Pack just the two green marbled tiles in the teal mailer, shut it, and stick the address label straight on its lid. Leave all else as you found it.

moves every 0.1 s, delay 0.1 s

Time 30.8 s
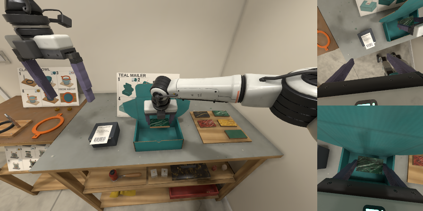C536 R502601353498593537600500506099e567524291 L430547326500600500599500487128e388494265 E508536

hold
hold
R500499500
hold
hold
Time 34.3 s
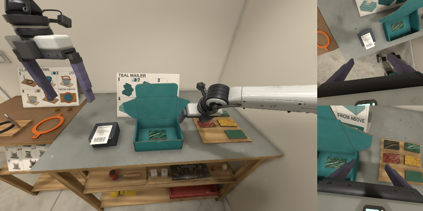C536 R549600356499586551600500503117e604522277 L430547326500600500599500487128e388495265 E508536

R549504511504502500500
R546505519505501499500
R544507525505501499500e510509492
R543509530504502500500e505510497
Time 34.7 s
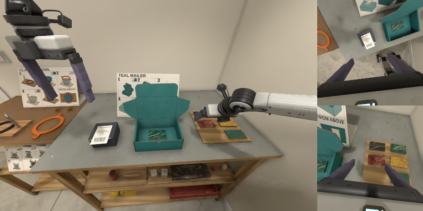C536 R571602362500582557600499501117e616526268 L430547326500600500599500487128e388494266 E508536

R541510533504502500500e502512500
R541510534505502500500e499512503
R541510534506501500500e497515506
R540509534506501500500e495516507
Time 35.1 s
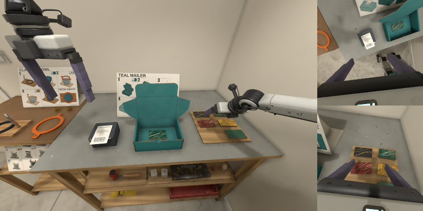C536 R589607377502578562600499498117e617530269 L430547326500600500599500487128e388494265 E508536

R539509534505502500500
R536508531505502500500
R530507526504501500500
R520505518503501500500
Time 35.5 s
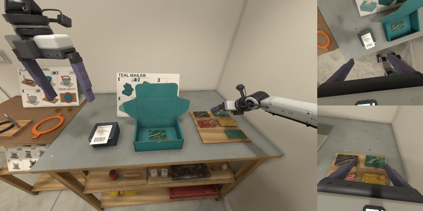C536 R607611390503574567600500496117e613539273 L430547326500600500599500487128e388494265 E508536

R511503511
R505501506
R501500503501500500500
R500500501
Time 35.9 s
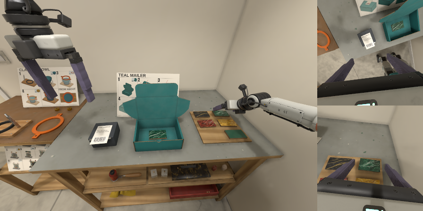C536 R611612394503573569600500496117e610544276 L430547326500600500599500487128e388494265 E508536

hold
hold
hold
R500504502
R501509504
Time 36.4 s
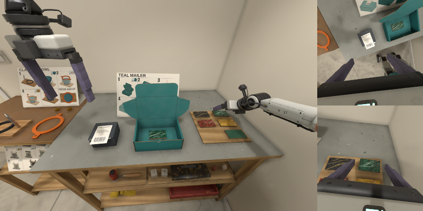C536 R611612395503572569600500496117e610544276 L430547326500600500599500487128e388494265 E508536

R501514506
R502517507500499500500
R501517507
R501515506
